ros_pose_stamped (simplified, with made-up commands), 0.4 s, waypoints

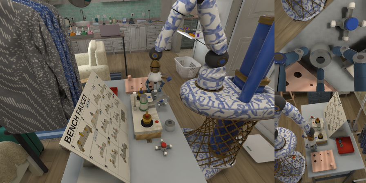R 386 -9 38, 0 1 -100, 87 49 0, 61, tips 0 -38 147, 33 19 146, -33 20 146. Base. Camera 446 729 536, 6 -83 -56, -100 -4 -4
pose: {position: {x: 0.3859, y: -0.0091, z: 0.0382}, orientation: {x: -0.505, y: -0.863, z: -0.002, w: 0.003}}
gripper: {position: 0.0609}
thumb: {thumb_x: 0.0000, thumb_y: -0.0382, thumb_z: 0.1467}
index: {index_x: 0.0334, index_y: 0.0189, index_z: 0.1463}
middle: {middle_x: -0.0333, middle_y: 0.0199, middle_z: 0.1461}
base: {forward: 0.0000, left: 0.0000, turn_left: 0.000}

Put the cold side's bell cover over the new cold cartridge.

pose: {position: {x: 0.3860, y: -0.0091, z: 0.0350}, orientation: {x: -0.505, y: -0.863, z: -0.002, w: 0.003}}
gripper: {position: 0.0473}
thumb: {thumb_x: 0.0000, thumb_y: -0.0309, thumb_z: 0.1467}
index: {index_x: 0.0278, index_y: 0.0159, index_z: 0.1464}
middle: {middle_x: -0.0292, middle_y: 0.0168, middle_z: 0.1461}
base: {forward: 0.0001, left: -0.0001, turn_left: 0.000}
